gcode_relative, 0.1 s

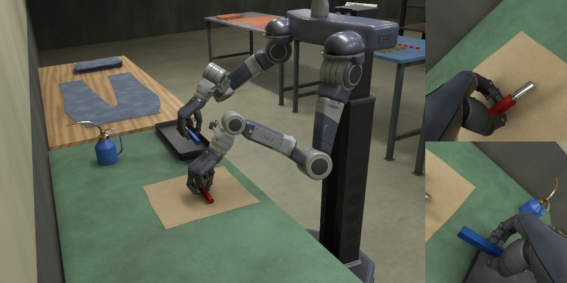R 511 -74 102, 0 0 -100, 100 7 0, 18, tips 15 29 124, 24 62 126, 6 62 125, -10 43 56, -22 42 51. L 553 180 20, -1 0 -100, -100 -7 1, 18, tips 15 -29 124, 24 -62 125, 7 -63 125, -10 -43 56, -22 -42 51. Base. Camera 832 1256 676, -26 -87 -41, -95 32 -6

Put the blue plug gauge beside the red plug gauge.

T1 G91 G1 X0.0 Y0.0 Z0.0 A0.0 B0.0 C0.0 S3.1
T2 G91 G1 X0.0 Y0.0 Z0.0 A0.0 B0.0 C0.0 S3.3
